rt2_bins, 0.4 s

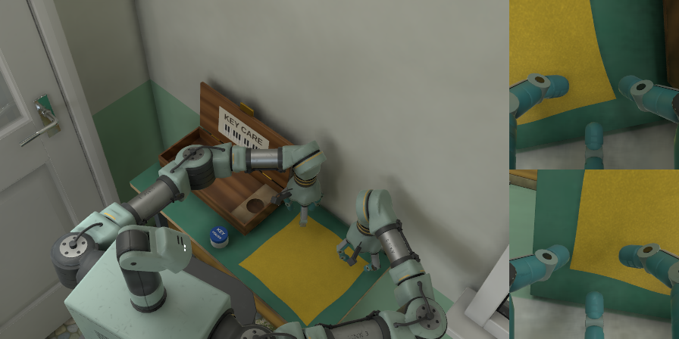R 499 -286 40, -1 1 -100, 51 86 0, 50, tips 0 -33 147, 28 17 147, -28 17 147. L 555 -86 41, -1 0 -100, 1 100 0, 50, tips 0 33 147, 29 -17 147, -29 -17 147. Base. Camera -295 -426 1369, 54 31 -78, 49 -87 -1

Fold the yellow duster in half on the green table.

0 129 127 117 127 128 128 165 128 128 128 128 128 128 128 128 128 129 128 117 128 128 128 165 128 128 128 128 128 128 128 128 128 128 128 128
